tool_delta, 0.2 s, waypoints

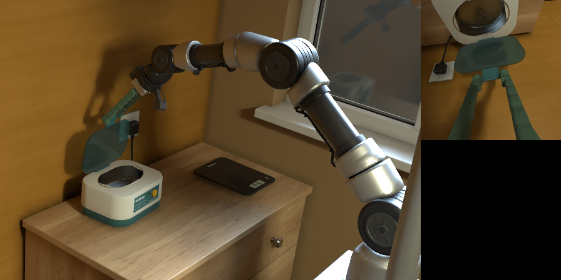R -180 716 1763, -54 77 33, -51 1 -86, 40. Camera 987, 5 39 92, 99 -11 0

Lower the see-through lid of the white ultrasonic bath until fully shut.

R537500483500504500497
